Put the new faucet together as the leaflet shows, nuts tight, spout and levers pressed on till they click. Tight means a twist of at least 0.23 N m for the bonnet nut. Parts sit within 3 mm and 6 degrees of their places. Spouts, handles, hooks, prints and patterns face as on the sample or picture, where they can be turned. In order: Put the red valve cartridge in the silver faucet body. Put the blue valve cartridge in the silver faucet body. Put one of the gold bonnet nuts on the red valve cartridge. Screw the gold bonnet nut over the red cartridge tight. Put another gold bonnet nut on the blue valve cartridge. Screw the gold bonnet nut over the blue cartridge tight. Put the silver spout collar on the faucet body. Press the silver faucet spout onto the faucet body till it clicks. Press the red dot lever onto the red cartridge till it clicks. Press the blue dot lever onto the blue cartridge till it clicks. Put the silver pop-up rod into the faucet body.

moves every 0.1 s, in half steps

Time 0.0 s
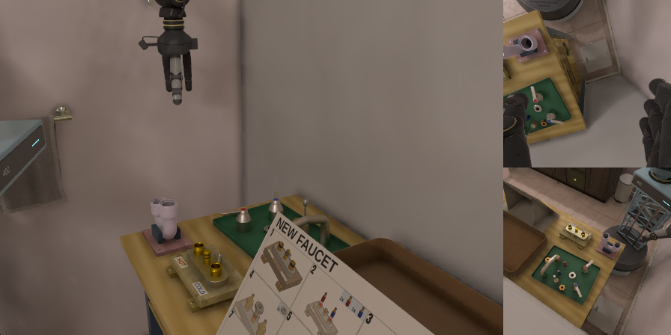C521 R445573592500600500488500599152t500408676i530590678m500590678r470590678e373442525

hold
Ri500503499r500503499
Ri500513494r500513494
Ri500520490r500520490
Ri500528483r500528483
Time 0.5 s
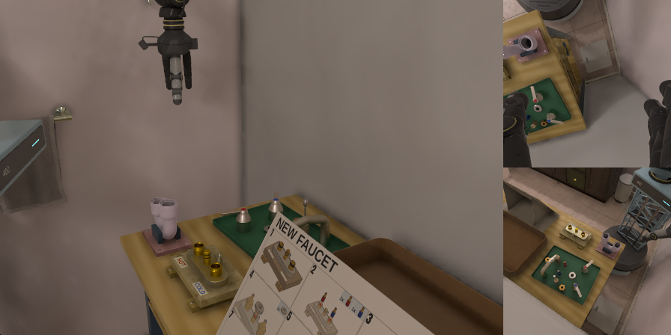C521 R445573592500600500488500599152t500408676i530605671m500590678r470605671e373442525

Ri500522485r500522485
Ri500512491r500512491
Ri500506494r500506495
Rr500503497
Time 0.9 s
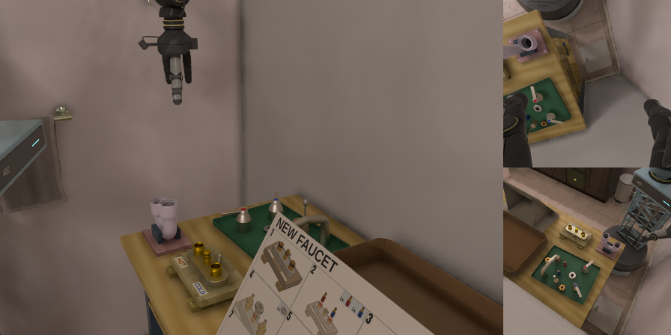C521 R445573592500600500488500599152t500407676i530621660m500590678r470622659e373442525

hold
R502492498t500504500m500497500r500502498
R507480493t500507500m500493500
R522468477500504500500t500510500m500490500
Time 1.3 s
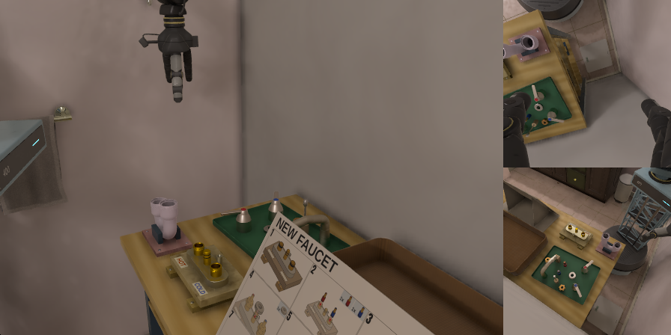C521 R446570591500600500488500599149t500413676i530619662m500585679r470622660e372442524

R543462457500510500500t500510500m500490500
R567468434500516500500t500510499m500490499
R584478419500518500500t500508499m500490499
R592490409500522500500t500507499m500489499
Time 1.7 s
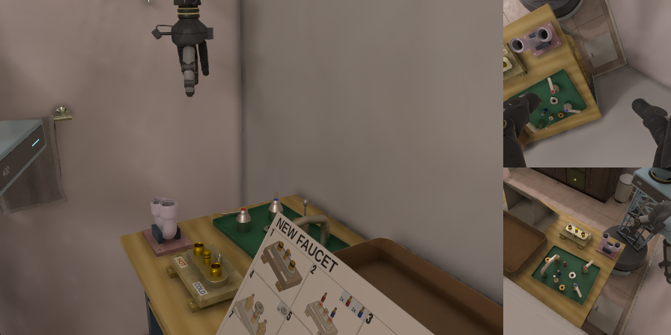C521 R460564577500600500499500600124t500424676i530619662m500571678r470622660e374441520

R594496406500524500500t500506500m500489500
R594498408500526500500t500507500m500489500
R594500407500526500500t500507500m500489500
R594500407498528500500t500508500m500489500
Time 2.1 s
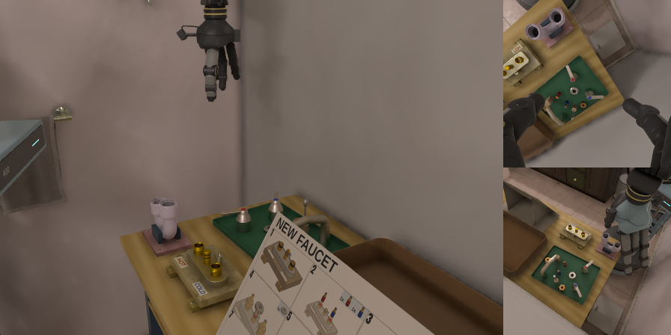C521 R479564558500600501518499598104t500431676i530619662m500558678r470622660e382444517

R594500407498530500500t500509500m500489500
R592504409500530498500t500509500m500488501
R594510408500530498500t500509500m500488500
R587532414500530498500t500509500m500488500
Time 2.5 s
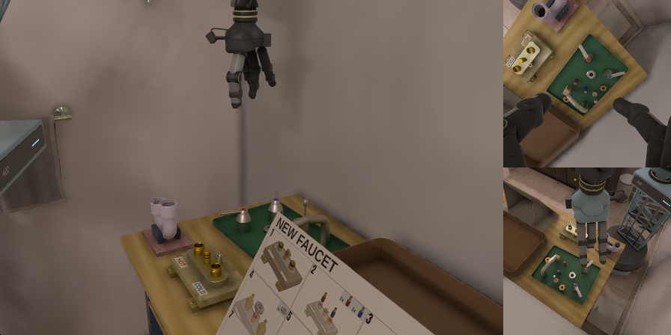C521 R496565541500600500536500593083t500439676i530619662m500546678r470622660e394449514

R579560424500530500500t500509500m500488500e570542503
R566590438500528500500t500509500m500488500
R550608452500528498500t500509500m500488500
R538620462500528498500t500510500m500488500
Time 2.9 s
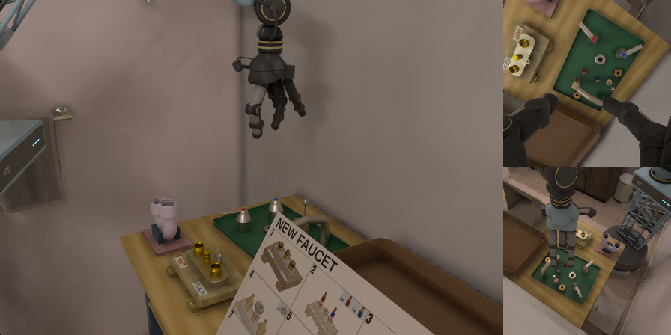C521 R511584526499600500557500582056t500450676i530619662m500530678r470622660e409458515

R527626472500528498500t500512500m500495500
R519630482500528498500t500512500m500495500
R514632489500526498500t500512500m500497500
R509632492500524498500t500512500m500497500
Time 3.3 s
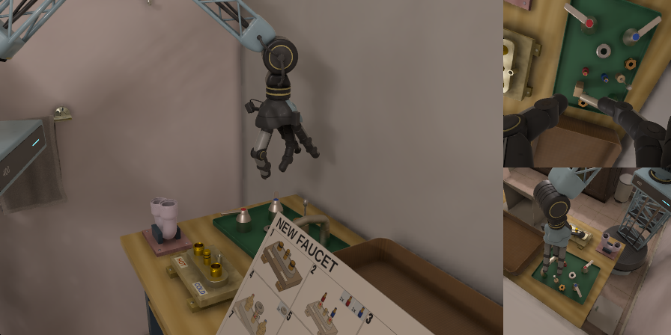C521 R515607523499600500570500571039t500462676i530619662m500524678r470622660e422470517

R507632493500520498500t500512500e553566522
R504624497500518498500t500503499m500494499
R500610500500514498500t500511496i500502498m500480493r500499500
R498584502500508498500t500503500i500506495m500501500r500503497
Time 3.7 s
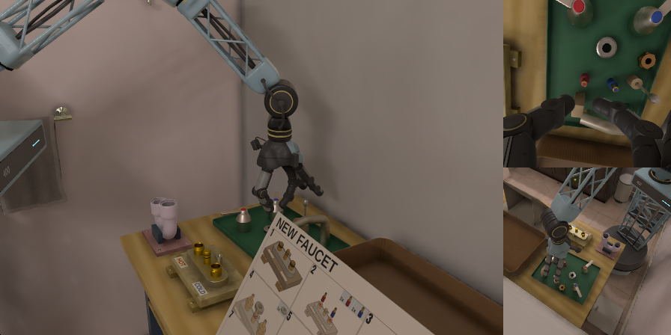C521 R517633521499600500579501561022t500471675i530619662m500517676r470621660e433484521

R498556500t500503501
R498530502t500500501i500506495m500505502
Rt500501501i500503497m500505502r500503497
Rm500502501r500503497
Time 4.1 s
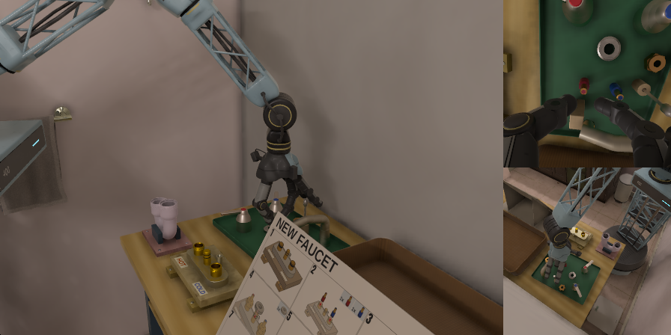C521 R516641522500600500580500560023t500474676i530624658m500520678r470620661e436488521

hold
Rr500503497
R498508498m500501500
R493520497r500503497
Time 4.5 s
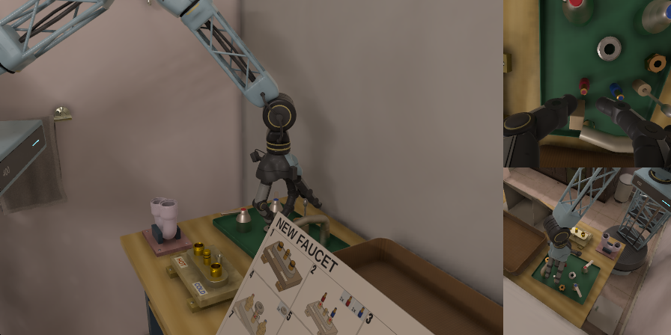C521 R516642521500600500580500560024t500475676i530625657m500522678r470618663e436488521

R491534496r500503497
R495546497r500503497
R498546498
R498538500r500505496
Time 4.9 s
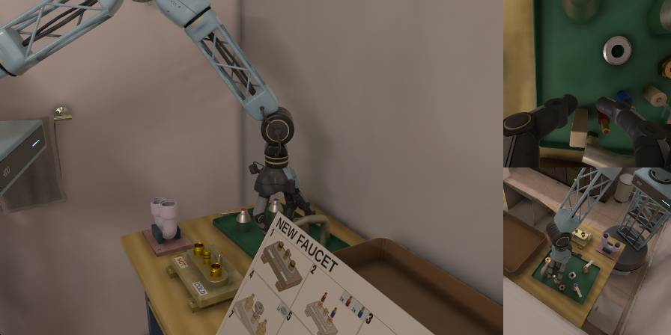C521 R515651521500600500580500560024t500475676i530625657m500523678r470616665e439493521

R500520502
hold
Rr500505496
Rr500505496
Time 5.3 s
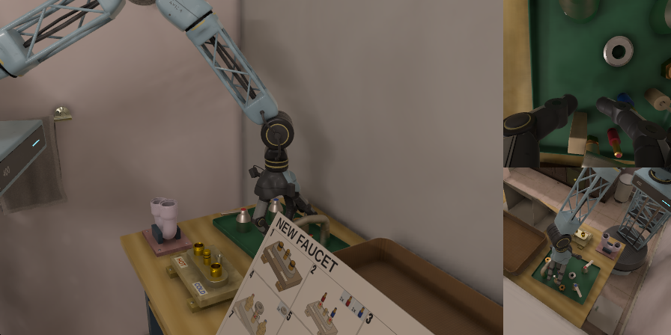C521 R515652521500600500580500560024t500475676i530625657m500523678r470622660e440495521

hold
R500490500
R500476500r500502498
R500462500
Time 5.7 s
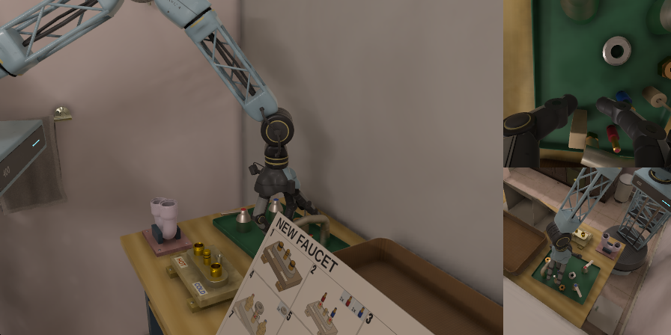C521 R515649521500600500580500560024t500475676i530625657m500523678r470623659e439493521

R498460500
R500470500
hold
hold
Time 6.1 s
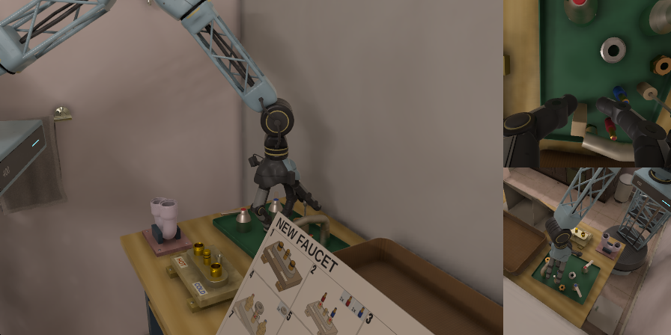C521 R515644521500600500580500560024t500475676i530625657m500523678r470623659e437489521

hold
R500496500
R500486500
R500470498
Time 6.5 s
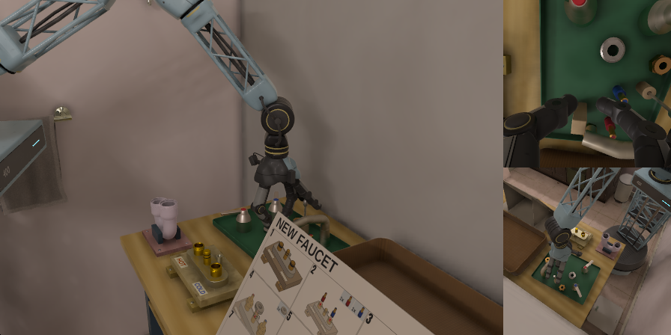C521 R515643521500600500580500560024t500475676i530625657m500523678r470623659e436489521

R502446498502502502500
R513430491507504505500e484470483
R547436469523508512500e514504457
R580460448536514519500e553554435
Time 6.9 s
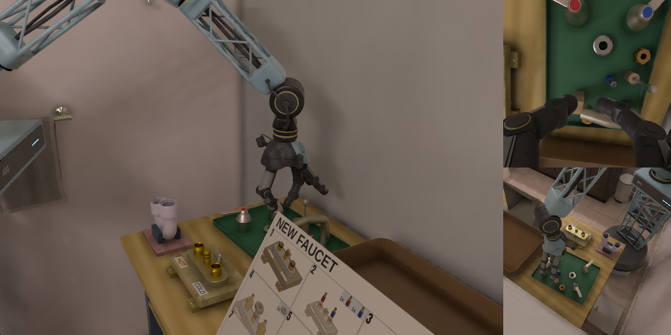C521 R521630518495599510582498557024t500475676i530625657m500523678r470623659e435485517

R594488437543516522500e575592414
R589504442545514520500e576608398
R574520451542514516500
R557548458540514515500
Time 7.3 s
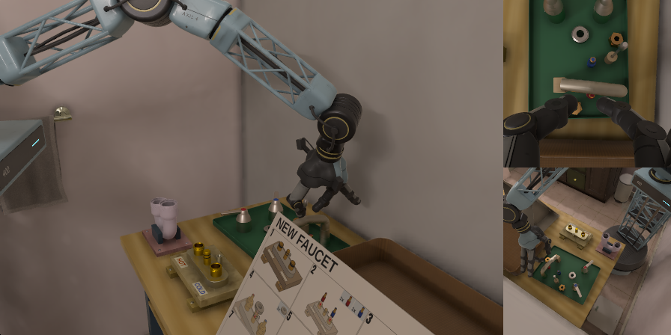C521 R537631508484591538588495548024t500475676i530625657m500523678r470623659e449504498

R536566473533512512500
R516560487520508506500
R506536497508504500500
R500516500
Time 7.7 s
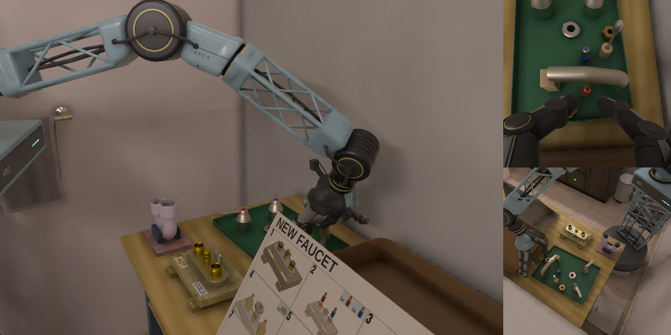C521 R540641505482585549590494543024t500475676i530625657m500523678r470623659e455521487

hold
hold
hold
R499508506
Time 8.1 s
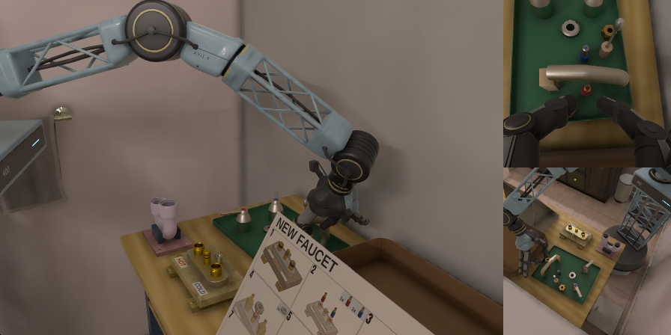C521 R540642505483585549590494543024t500475676i530625657m500523678r470623659e455521487

R496518511
R492532520
R490540524
R490538522
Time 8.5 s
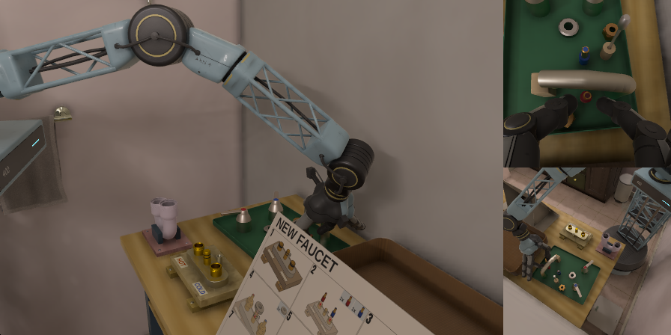C521 R539648509482585549590494543024t500475676i530625657m500523678r470623659e456524488

R493530518
R496520511
R498514509
R499508504
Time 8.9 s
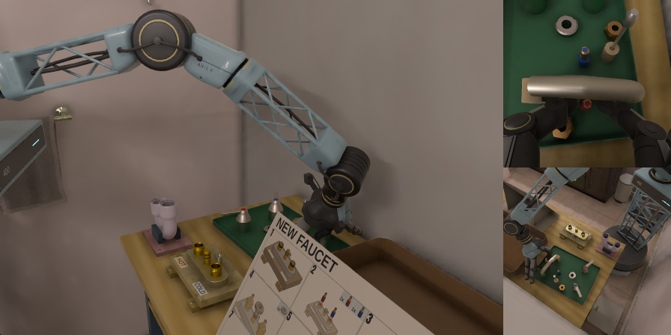C521 R538652512482585549590494543024t500475676i530625657m500523678r470623659e456526489

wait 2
Rt500502500m500498500r500502498
Rt500506500m500495500
Rm500495500
Rt500506500m500495500
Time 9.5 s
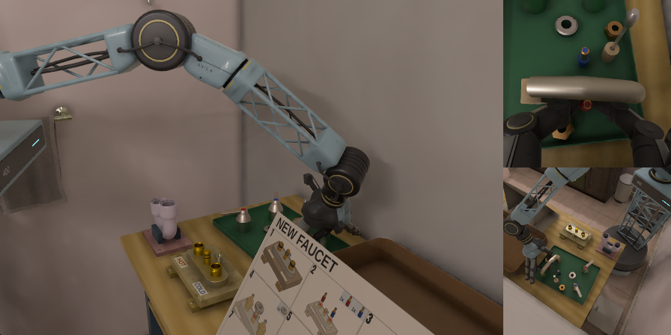C521 R538653512483585549590494543017t500479676i530625657m500519678r470622659e456526489

Rt500506500m500495500
Rt500506500m500495500
Rt500506500m500494500
Rt500504498i500499501m500493497r500502498
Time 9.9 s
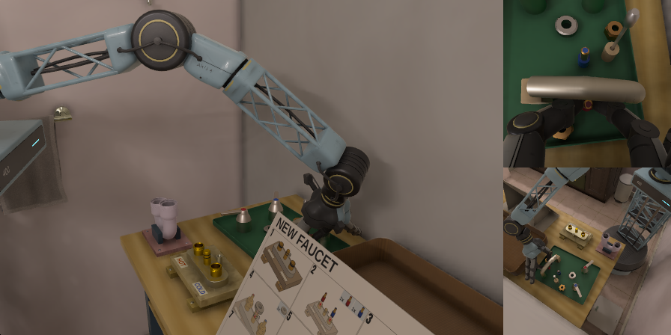C521 R538653512483585549590494543009t500484677i530625657m500516679r470622659e456526489

Rt500511494i500494505m500481491r500499501
Rt500518490i500493506m500471484r500495504
R500498500t500520490i500492506m500470484r500492506
R501490494t500520491i500492506m500470484r500491507
